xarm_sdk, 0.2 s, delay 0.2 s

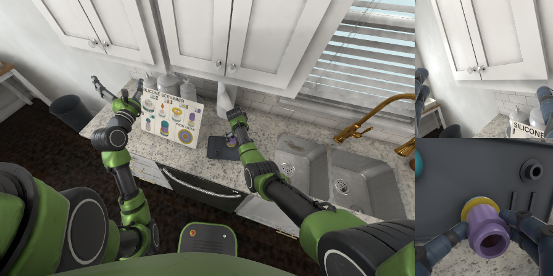R 645 -107 987, -1 21 -98, -16 96 21, 36, tips 0 -25 143, 12 26 146, -12 31 146. L 559 367 1448, 86 47 21, 51 -79 -34, 126, tips 0 75 145, 12 -74 147, -12 -74 147. Base. Head 5 57. Camera 99 7 1828, 54 5 -84, 9 -100 0
right.set_servo_cartesian([645.5, -107.1, 986.7, 167.7, 1.3, -171.1])
right.set_gripper_position(243)
right.move_thumb(0.0, -24.7, 143.4)
right.move_index(11.5, 26.2, 146.0)
right.move_middle(-11.5, 30.6, 146.1)
left.set_servo_cartesian([559.2, 366.7, 1448.3, -57.6, -66.4, -91.7])
left.set_gripper_position(850)
left.move_thumb(0.0, 75.2, 145.4)
left.move_index(11.5, -74.0, 146.6)
left.move_middle(-11.5, -74.0, 146.6)
base.move(0.0, 0.0, 0.0)
head.move(4.9, 57.1)

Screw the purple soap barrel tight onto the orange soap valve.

right.set_servo_cartesian([645.5, -106.3, 979.9, 168.0, 0.7, -226.0])
right.set_gripper_position(143)
right.move_thumb(0.0, 4.4, 131.0)
right.move_index(11.5, -0.4, 137.0)
right.move_middle(-11.5, 3.3, 137.7)
left.set_servo_cartesian([561.3, 367.1, 1447.6, -57.7, -66.4, -91.6])
left.move_index(11.5, -74.1, 146.5)
left.move_middle(-11.5, -74.1, 146.5)
base.move(0.1, -0.1, 0.0)
